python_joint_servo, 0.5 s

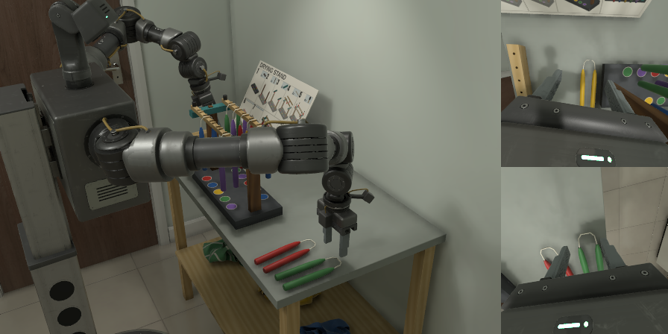R joints 101 43 -123 91 -64 7 -42, 543 -387 60, 0 0 -100, -2 -100 0, 58. L joints 112 48 -117 115 -65 -4 -38, 533 318 164, 28 -7 -96, -24 -97 0, 81. Torso joints 720. Base. Camera -143 -1255 904, 40 78 -48, 88 -48 -4
right.servo_j([1.758, 0.758, -2.155, 1.588, -1.116, 0.123, -0.735])
right.gripper.move(0.058)
left.servo_j([1.956, 0.845, -2.038, 2.016, -1.126, -0.075, -0.670])
left.gripper.move(0.081)
torso.move(0.720)
base.move(0.000, 0.000, 0.000)

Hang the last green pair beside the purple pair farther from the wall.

left.servo_j([1.738, 0.717, -2.069, 1.877, -1.041, -0.275, -0.433])
